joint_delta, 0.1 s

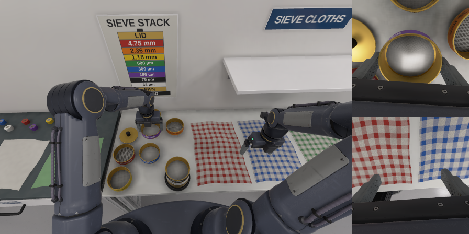R joints 21 13 -10 119 -23 41 -10, 329 -390 133, 0 0 -100, -8 -100 0, 110. L joints -17 57 -3 79 -21 51 25, 546 68 71, 0 0 -100, -8 -100 0, 102. Torso joints 541. Base. Head -6 50. Camera 50 -10 751, 64 -7 -77, -11 -99 0

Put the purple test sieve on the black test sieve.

L465444501552505515524490
